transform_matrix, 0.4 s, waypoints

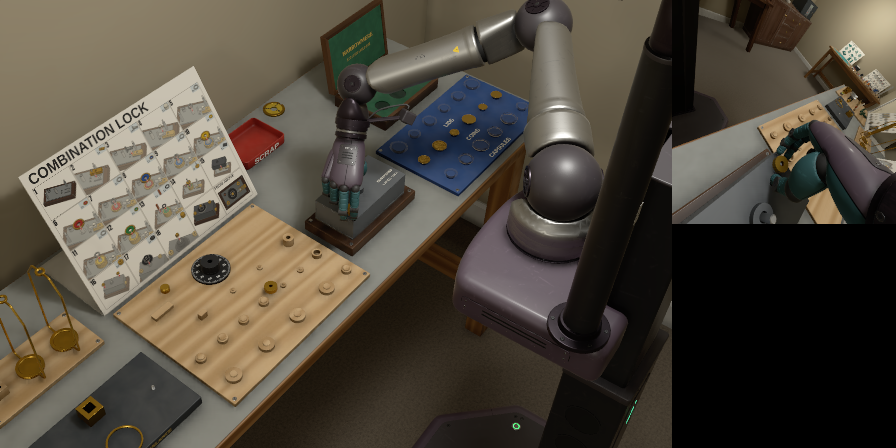R 457 -14 84, 0 0 -100, -42 91 0, 29, tips 15 25 124, 23 69 125, 6 69 126, -10 40 66, -22 39 60. Base. Camera -231 985 1272, 41 -57 -71, -81 -59 0
matrix: -0.907 -0.422 0.004 0.457 -0.422 0.907 0.003 -0.014 -0.005 0.001 -1.000 0.084; gripper: 0.029; thumb: 0.015 0.025 0.124; index: 0.023 0.069 0.125; middle: 0.006 0.069 0.126; ring: -0.010 0.040 0.066; little: -0.022 0.039 0.060
base: 0.000 0.000 0.000

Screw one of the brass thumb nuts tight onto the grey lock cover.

matrix: -0.907 -0.420 0.004 0.457 -0.420 0.907 0.002 -0.014 -0.004 0.000 -1.000 0.084; gripper: 0.002; thumb: 0.016 0.049 0.118; index: 0.023 0.053 0.122; middle: 0.006 0.057 0.122; ring: -0.010 0.040 0.064; little: -0.021 0.039 0.057
